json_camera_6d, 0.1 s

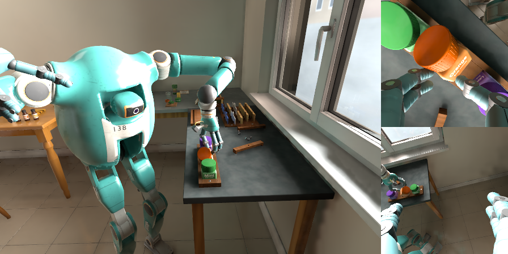R -308 -67 417, 80 56 22, -14 53 -84, 126, tips 0 -75 146, 12 74 147, -12 74 147. L 87 90 860, 10 91 40, -56 -28 78, 33, tips 0 26 145, 12 -24 146, -12 -25 146. Base. Camera 523, -5 -91 -41
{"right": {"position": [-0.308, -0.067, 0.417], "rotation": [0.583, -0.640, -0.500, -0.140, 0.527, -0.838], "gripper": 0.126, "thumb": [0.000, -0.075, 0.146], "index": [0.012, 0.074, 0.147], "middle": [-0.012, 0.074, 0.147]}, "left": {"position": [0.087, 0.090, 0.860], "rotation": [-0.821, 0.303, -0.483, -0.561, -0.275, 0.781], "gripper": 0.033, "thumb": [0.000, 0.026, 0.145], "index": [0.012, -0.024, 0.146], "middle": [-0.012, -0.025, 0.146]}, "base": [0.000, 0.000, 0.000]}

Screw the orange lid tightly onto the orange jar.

{"right": {"position": [-0.308, -0.067, 0.417], "rotation": [0.583, -0.641, -0.500, -0.140, 0.527, -0.838], "gripper": 0.126, "thumb": [0.000, -0.075, 0.146], "index": [0.012, 0.074, 0.147], "middle": [-0.012, 0.074, 0.147]}, "left": {"position": [0.083, 0.092, 0.864], "rotation": [-0.825, 0.301, -0.479, -0.558, -0.291, 0.777], "gripper": 0.018, "thumb": [0.000, 0.026, 0.145], "index": [0.012, -0.013, 0.144], "middle": [-0.012, -0.025, 0.146]}, "base": [0.000, 0.000, 0.000]}
